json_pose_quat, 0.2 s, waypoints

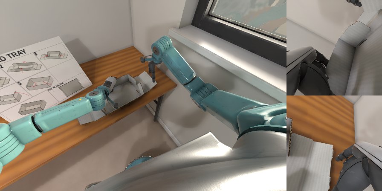R 570 -250 70, -24 8 -97, 94 -23 -26, 71, tips 15 -12 123, 16 105 124, 6 44 75. L 609 -2 34, 53 -1 -85, -68 59 -44, 49, tips 9 -5 124, 13 -94 125, 6 -43 73. Base. Camera 150 -26 527, 53 -21 -82, -37 -93 0
{"right": {"position": [0.570, -0.250, 0.070], "rotation": [0.108, -0.780, -0.612, 0.073], "gripper": 0.071, "thumb": [0.015, -0.012, 0.123], "index": [0.016, 0.105, 0.124], "middle": [0.006, 0.044, 0.075]}, "left": {"position": [0.609, -0.002, 0.034], "rotation": [0.245, -0.435, 0.856, -0.132], "gripper": 0.049, "thumb": [0.009, -0.005, 0.124], "index": [0.013, -0.094, 0.125], "middle": [0.006, -0.043, 0.073]}, "base": [0.000, 0.000, 0.000]}

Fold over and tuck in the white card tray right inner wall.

{"right": {"position": [0.566, -0.257, 0.059], "rotation": [0.152, -0.787, -0.594, 0.065], "gripper": 0.067, "thumb": [0.015, -0.009, 0.124], "index": [0.016, 0.102, 0.125]}, "left": {"position": [0.609, 0.000, 0.018], "rotation": [0.246, -0.432, 0.857, -0.137], "gripper": 0.052, "thumb": [0.015, -0.001, 0.124], "index": [0.015, -0.091, 0.126]}}
